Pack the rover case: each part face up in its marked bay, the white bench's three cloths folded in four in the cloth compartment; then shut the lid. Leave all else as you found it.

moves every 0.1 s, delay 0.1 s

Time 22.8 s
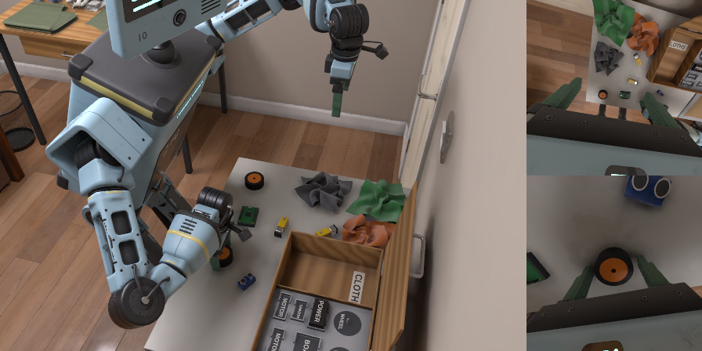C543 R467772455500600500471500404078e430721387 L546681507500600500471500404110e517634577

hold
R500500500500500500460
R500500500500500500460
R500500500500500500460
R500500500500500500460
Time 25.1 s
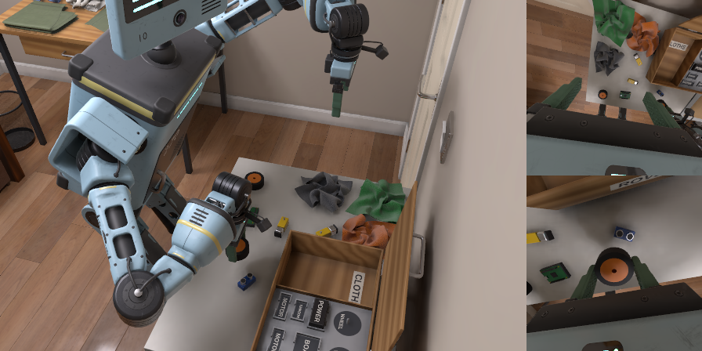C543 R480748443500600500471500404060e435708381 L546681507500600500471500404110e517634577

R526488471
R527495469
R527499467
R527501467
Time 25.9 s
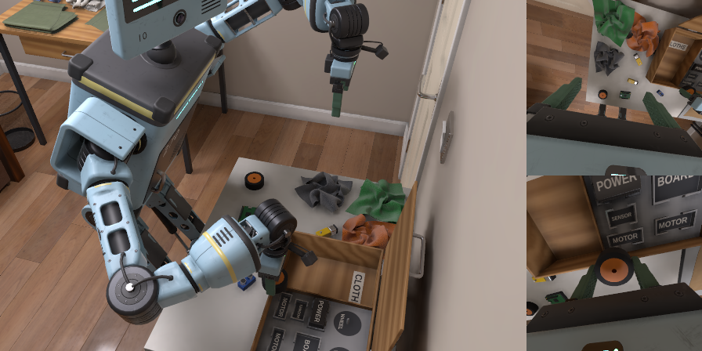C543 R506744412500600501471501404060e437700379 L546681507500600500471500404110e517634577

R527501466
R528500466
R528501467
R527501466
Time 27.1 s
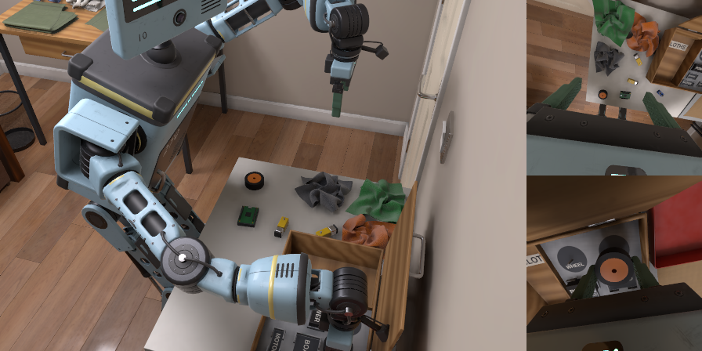C543 R537748374499600501471500404060e462695393 L546681507500600500471500404110e517634577

R504505496
hold
R501501500
hold
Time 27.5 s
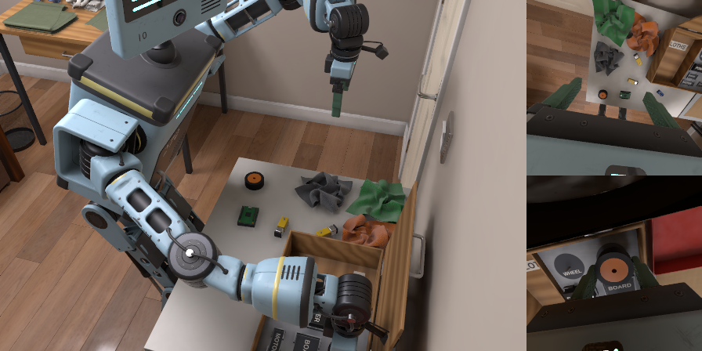C543 R538750372500600500471500404060e464694394 L546681507500600500471500404110e517634577

hold
R501501502
R502502503
R501502503
R500501501
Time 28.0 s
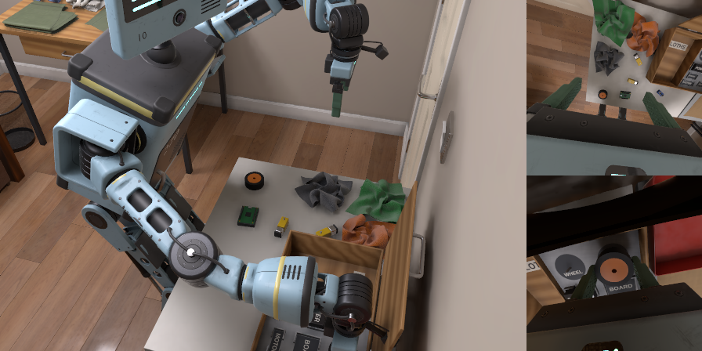C543 R538750373500600500471500404060e464695395 L546681507500600500471500404110e517634577

hold
hold
hold
R500502500
R500504500
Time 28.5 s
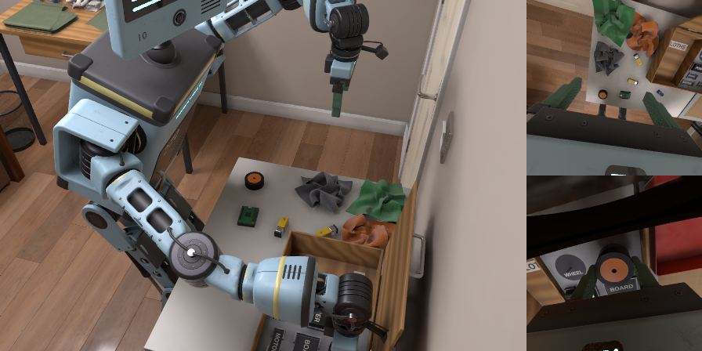C543 R538751373500600500471500404060e464695395 L546681507500600500471500404110e517634577

R500505500
R500504500
R500504500
R500504500
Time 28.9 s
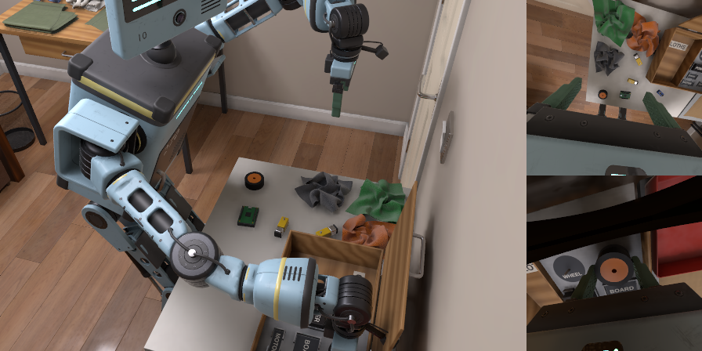C543 R538753373500600500471500404060e464696395 L546681507500600500471500404110e517634577

R500504500
R500504500
R500505500
R500505500
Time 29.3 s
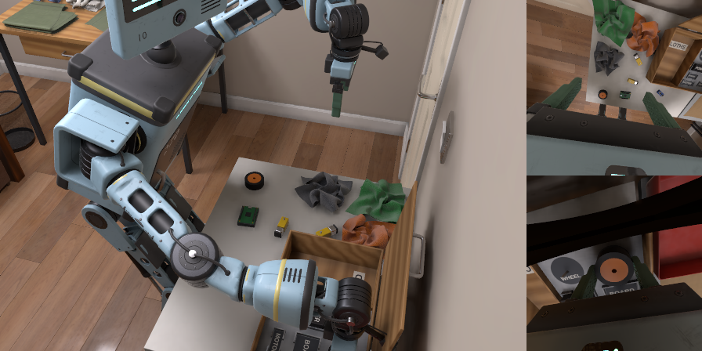C543 R538754373500600500471500404060e464696396 L546681507500600500471500404110e517634577

R500504500
R500503500
R500503500
R500504500
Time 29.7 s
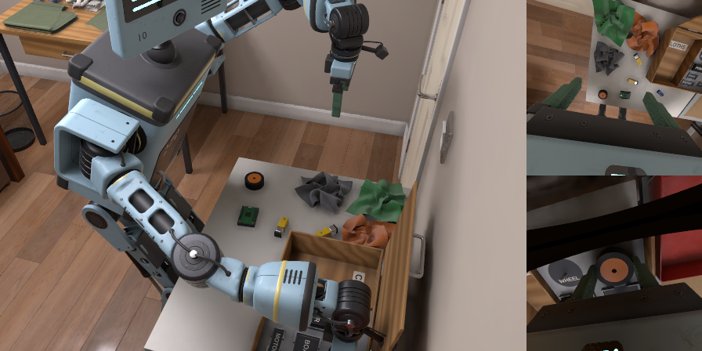C543 R538756373500600500471500404060e465697396 L546681507500600500471500404110e517634577

R500504500
R500500500
hold
hold
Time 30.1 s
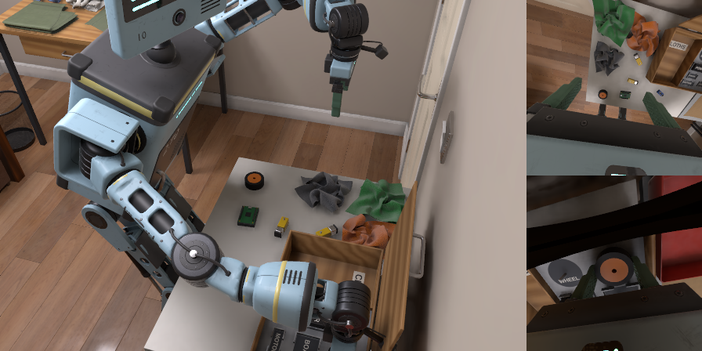C543 R538756374500600500471500404060e465697396 L546681507500600500471500404110e517634577

hold
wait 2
R500500500500500500510
R500500500500500500507
hold
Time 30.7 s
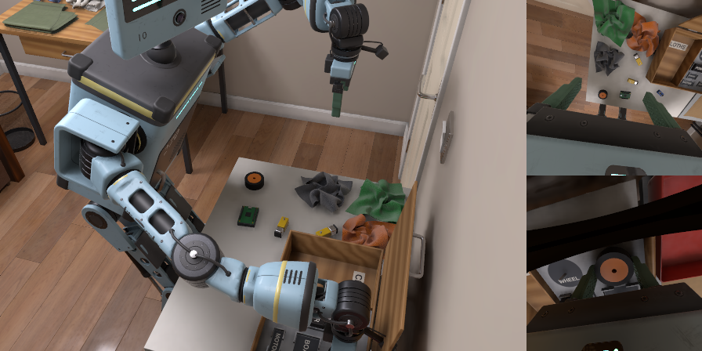C543 R538756373500600500471500404069e465697396 L546681507500600500471500404110e517634577

hold
hold
hold
R501496500
R500491500
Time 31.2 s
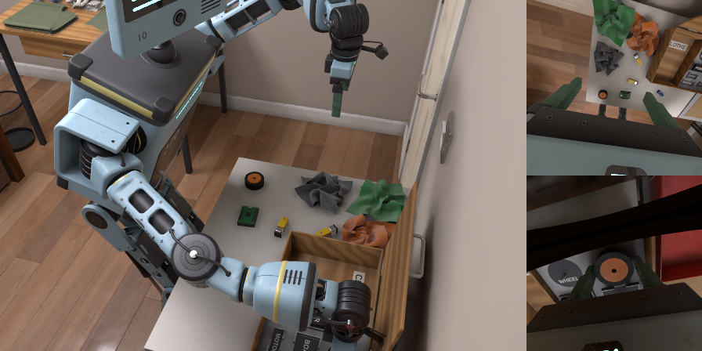C543 R538756373500600500471500404067e465697396 L546681507500600500471500404110e517634577

R500484501
R499479503
R496478511
R492483520500500500518
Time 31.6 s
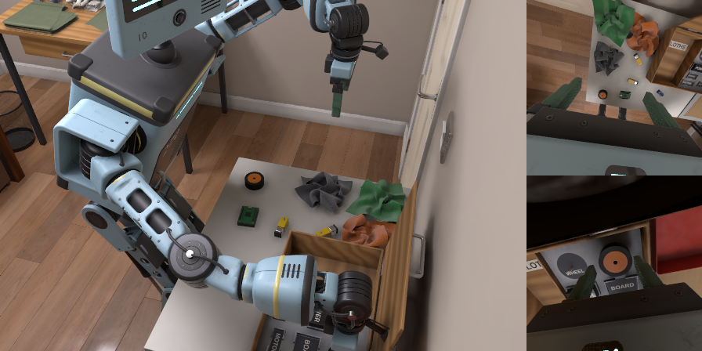C543 R538747376500600500471500404067e462695393 L546681507500600500471500404110e517634577

R489490531
R486495540
R484499545501500500500
R483500547e487508493
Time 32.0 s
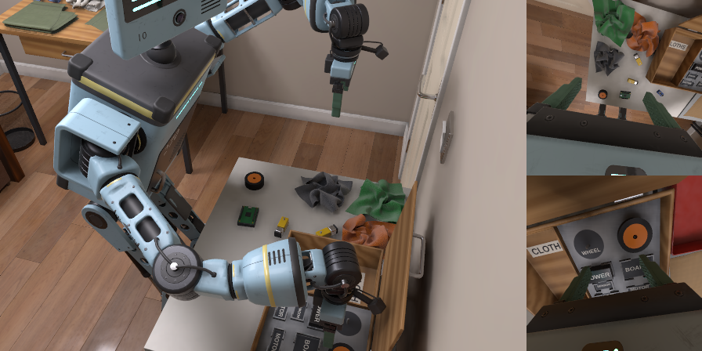C543 R532744392500600499471500404085e455699389 L546681507499600500471500404110e517634577

R482501548
R482501548
R483501548
R483501548
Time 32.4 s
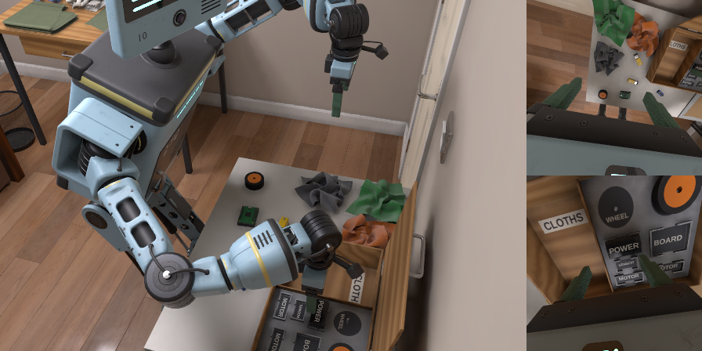C543 R524745413501600499471499404085e452703388 L546681507500600500471500404110e517634577

R483501549
R483501549e506506508
R483501548e508498506
R483500547501500500500e511499508
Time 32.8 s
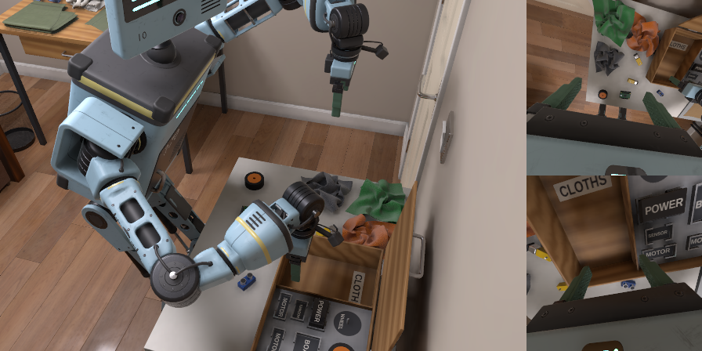C543 R517745434501600499471499404085e454705391 L546681507500600500471500404110e516634577

R483500547e514499509
R483500547e516497512
R483500547e518499515
R483500548e520495517
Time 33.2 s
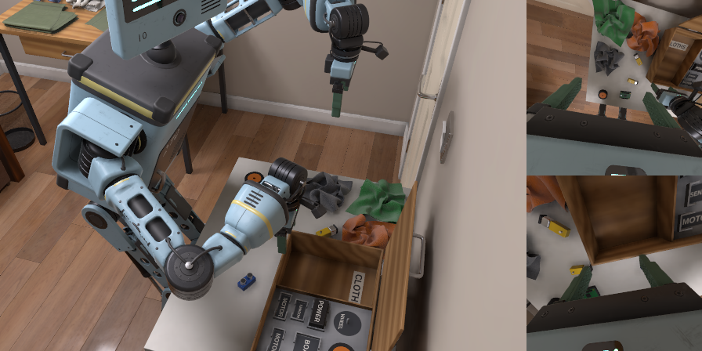C543 R509745455501600499471500404085e461704396 L546681507500600500471500404110e517634577

R483502548e521498521
R485500547e522496523
R485504547e523496526
R486504548e523500531
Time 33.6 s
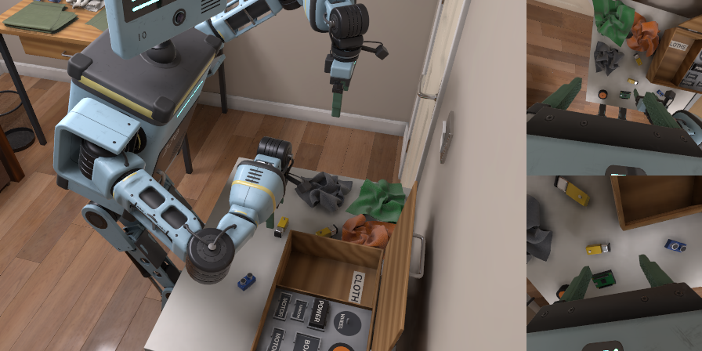C543 R502746476501600499471500404085e471702406 L546681507500600501471500404110e517634577

R487506548e520507535
R488508548e518510538
R489508548e515510540
R489508548e513509542
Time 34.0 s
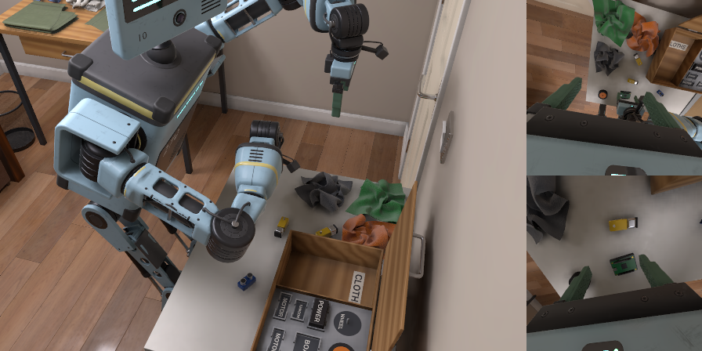C543 R497749497501600499471499404085e480706423 L546681507500600501471500404110e517634577

R489508549e511508543
R489509548e508508543
R489510544501500500500e505507541
R489511539
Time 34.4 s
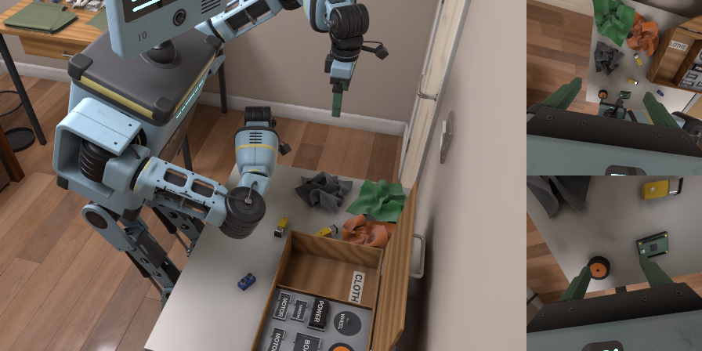C543 R493753518500600499471500404085e484709442 L546681507500600500471500404110e517634577

R491512531
R493513522
R496511512
R498508505
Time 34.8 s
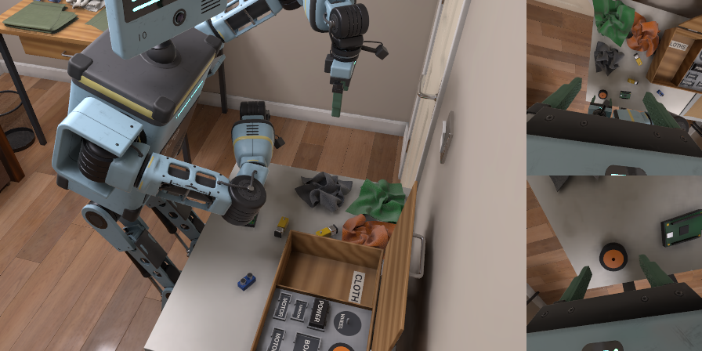C543 R490759529501600500471500404085e483712452 L546681507500600500471500404110e517634577

hold
hold
R500500500
hold
R500501500500500500493
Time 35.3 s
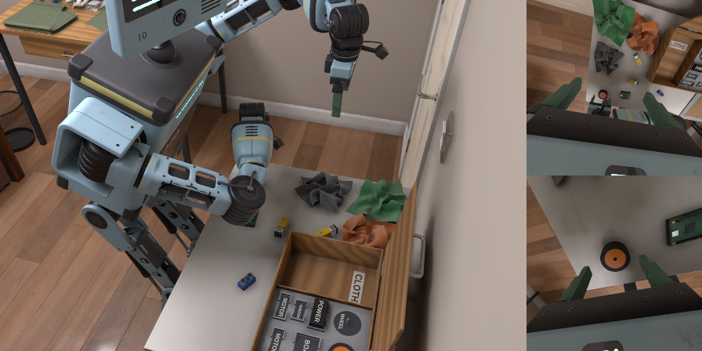C543 R489760529501600500471500404085e483713452 L546681507500600500471500404110e517634577

R499507500
R499515500
R499521499500499501500
R499524499
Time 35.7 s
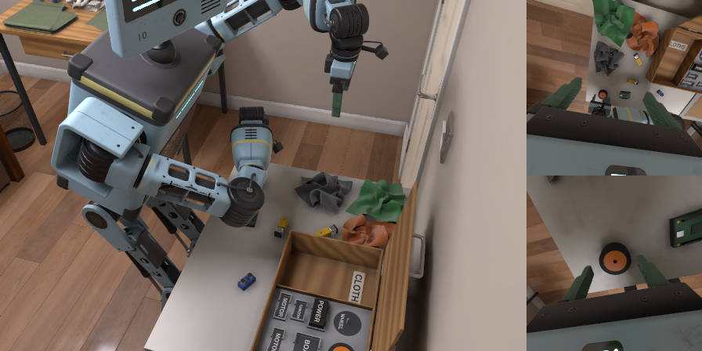C543 R489765529500600500471500404078e482716452 L546681507500600500471500404110e517634577

R499519500500500500500
R500511500
R500506500
hold
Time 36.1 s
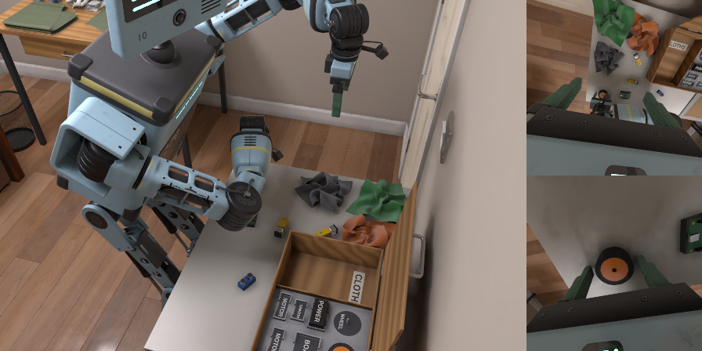C543 R489772529500600500471500404078e480718452 L546681507500600500471500404110e517634577

hold
hold
R500499500500500500460
R500499500500500500460
R500500500500500500460
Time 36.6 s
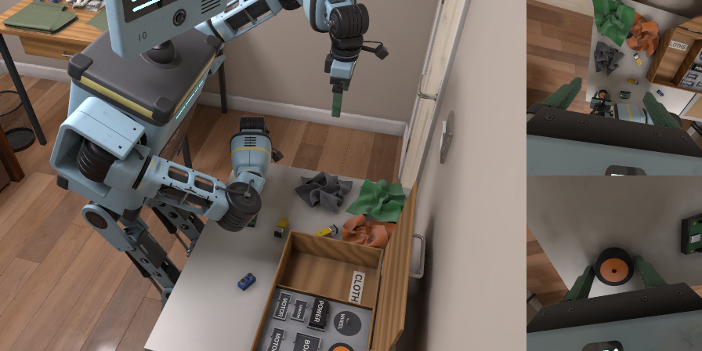C543 R489771529500600500471500404062e480718452 L546681507500600500471500404110e517634577

R500500500500500500460
R500500500500500500490
R500500500500500500490
R500500500500500500490
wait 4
R500496499
R501491497e504493497
R502484495
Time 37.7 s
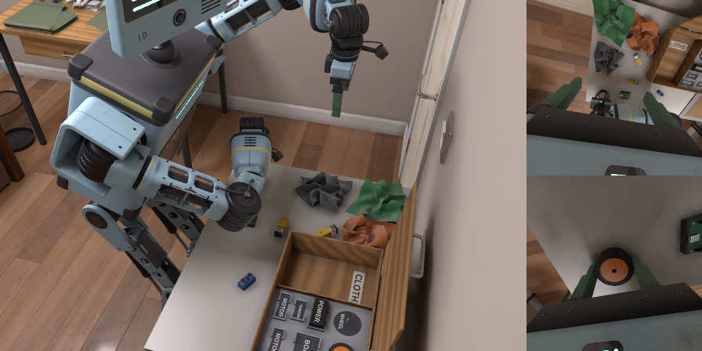C543 R489770529500600500471500404061e481717451 L546681507500600500471500404110e517634577

R503478491
R505475484
R507475477
R509477469
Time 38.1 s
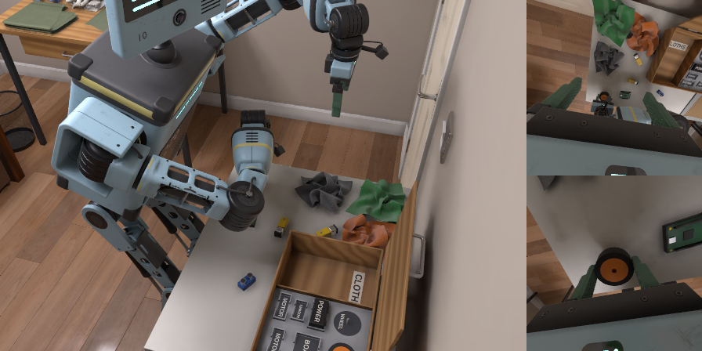C543 R490760523500600500471500404061e483712445 L546681507500600500471500404110e517634577

R510479464
R511481461
R511481461e497485465
R512481461e496482465
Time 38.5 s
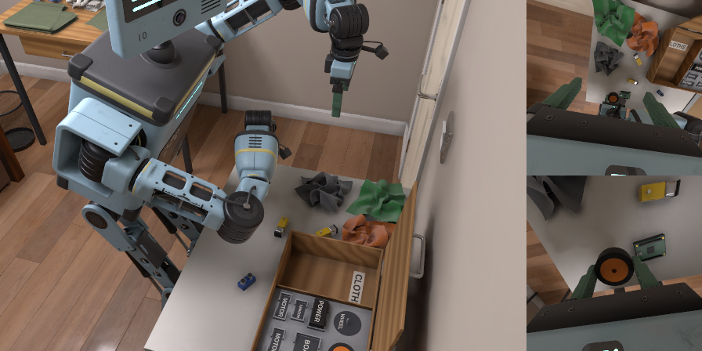C543 R495751507500600500471500404061e482707429 L546681507500600500471500404110e517634577

R512483461e496474464
R513487461e493475465
R516490461
R518495460
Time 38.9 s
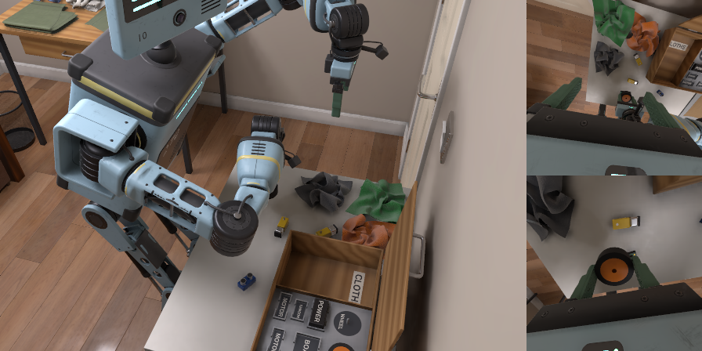C543 R500744490500600500472500404061e478698414 L546681507500600500471500404110e517634577

R519499460
R520500459
R520501460
R520501460
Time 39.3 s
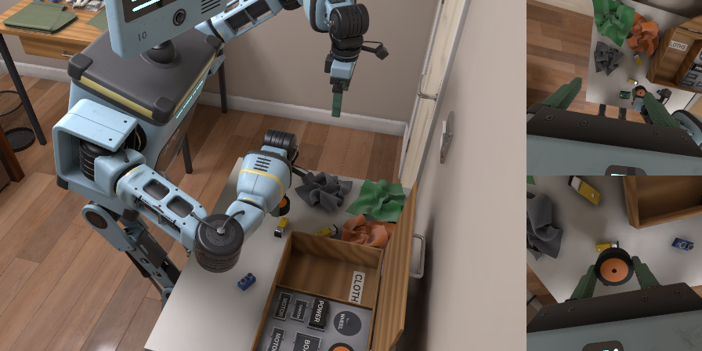C543 R509743472500600500472500404061e471696403 L546681507500600500471500404110e517634577

R520501460
R520501459
R520501459e489492485
R520501460
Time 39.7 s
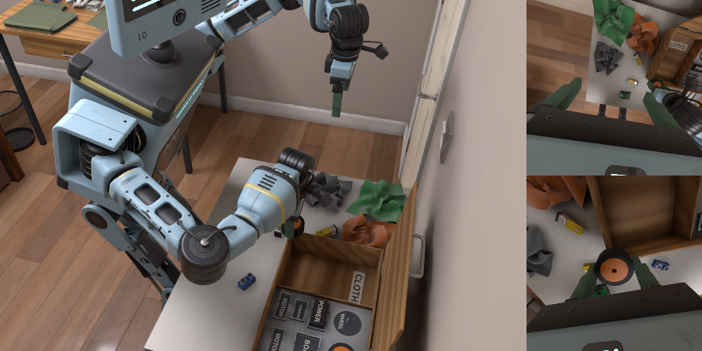C543 R517744454499600501472500404061e465694395 L546681507500600500471500404110e517634577

R520500460499500499500
R520500460
R520501459
R520501460
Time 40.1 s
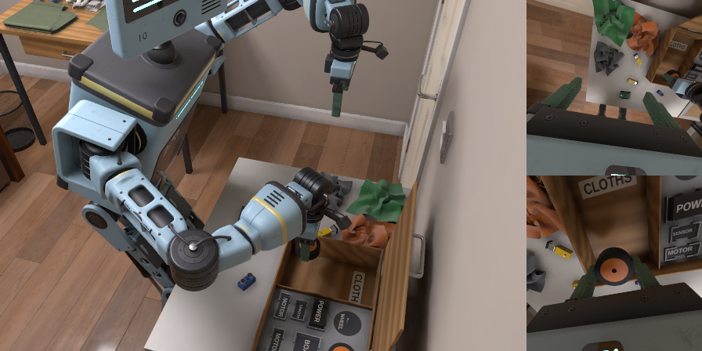C543 R526744436500600500472500404061e462692392 L546681507500600500471500404110e517634577

R520501460
R520501459
R520500460
R520500461
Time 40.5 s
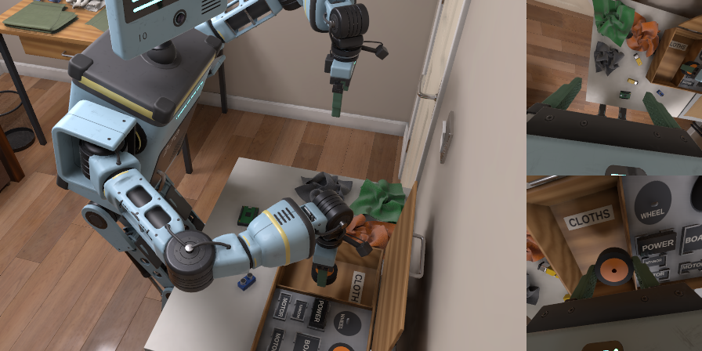C543 R535745418500600500472500404061e462691392 L546681507500600500471500404110e517634577

R519502462
R516505466
R513507472
R510509480
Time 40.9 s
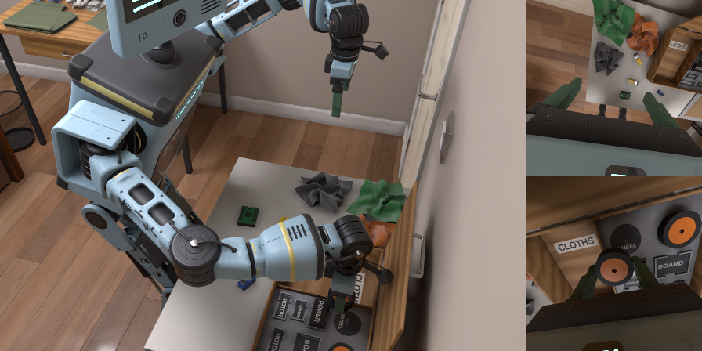C543 R542746402500600501471501404061e466690395 L546681507500600500471500404110e517634577

R506510487499500500500
R503509492
R502506495
hold
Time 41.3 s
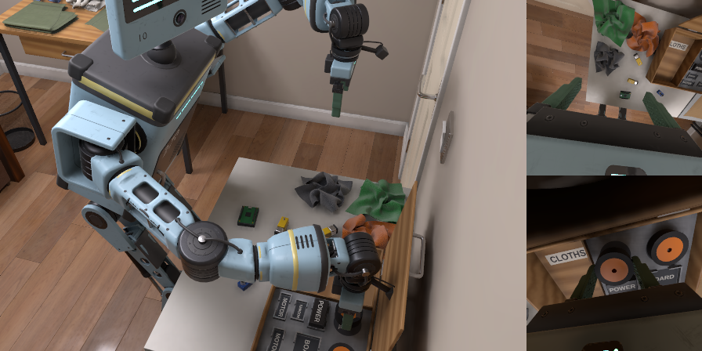C543 R545750396500600500472500404061e468691397 L546681507500600500471500404110e517634577

hold
hold
R501501499
R501502498
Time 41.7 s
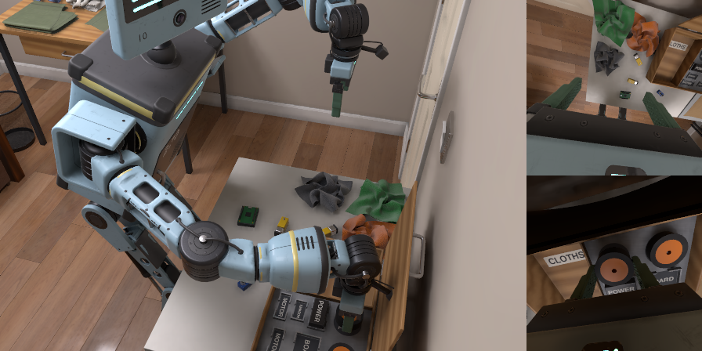C543 R545750396500600500471500404061e468691398 L546681507500600500471500404110e517634577

R501502499
hold
hold
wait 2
R500500501
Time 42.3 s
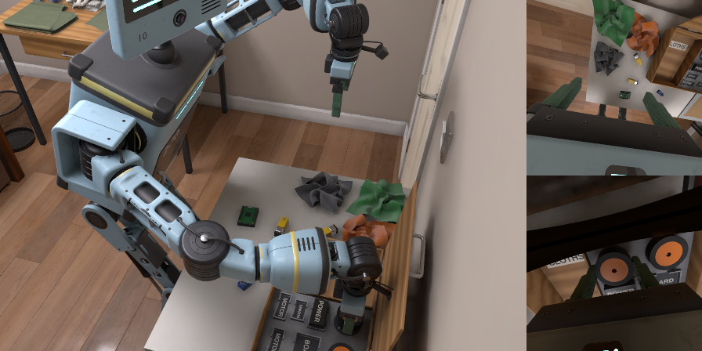C543 R545751396500600500471500404061e468692398 L546681507500600500471500404110e517634577

R500500502
R499501502
R500502501
R500503500
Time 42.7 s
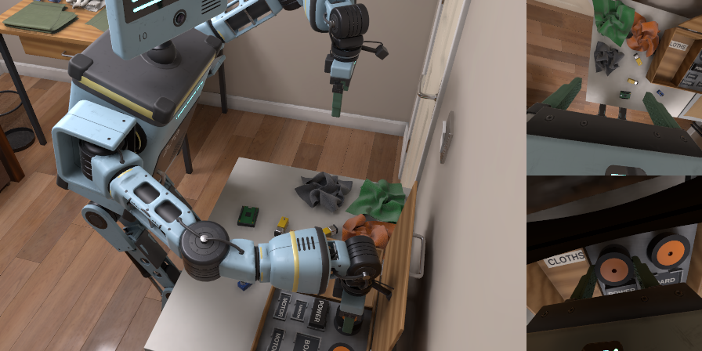C543 R545751396500600500471500404061e468692398 L546681507500600500471500404110e517634577

R500504500
R500505500
R501505500
R501504500
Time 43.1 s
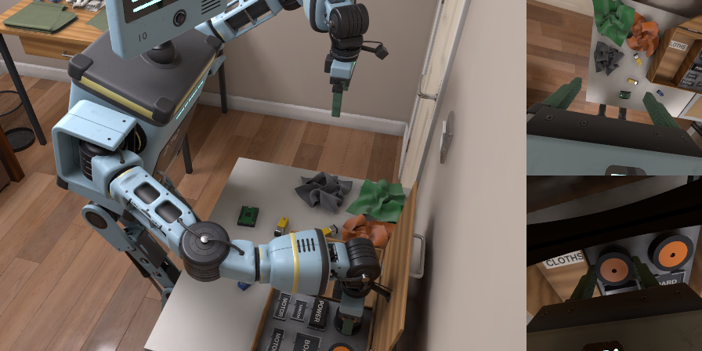C543 R545753396499600500471500404061e468693398 L546681507500600500471500404110e517634577

R501504500
R501505499
R500505499
R501504500
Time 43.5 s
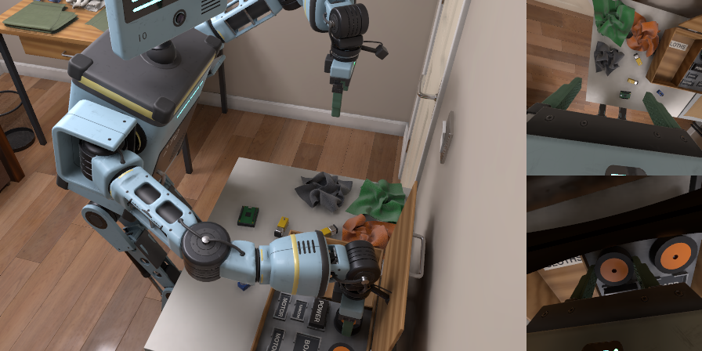C543 R545755396499600500472500404061e468694399 L546681507500600500471500404110e517634577

R501504500
R501503500
R501503500
R500505500
R500500500
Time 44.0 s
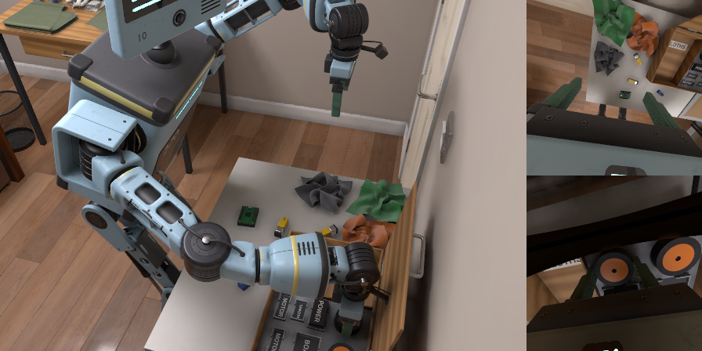C543 R545756396500600500472500404061e468694399 L546681507500600500471500404110e517634577

hold
hold
hold
hold
hold
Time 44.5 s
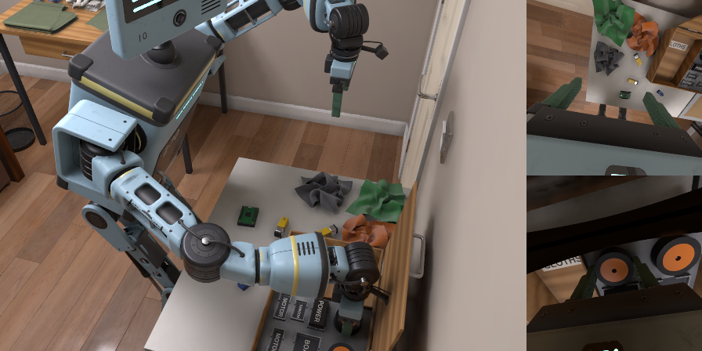C543 R545756396500600500471500404061e468694399 L546681507500600500471500404110e517634577

R501500499500500500510
R501500499500500500507
hold
hold
hold
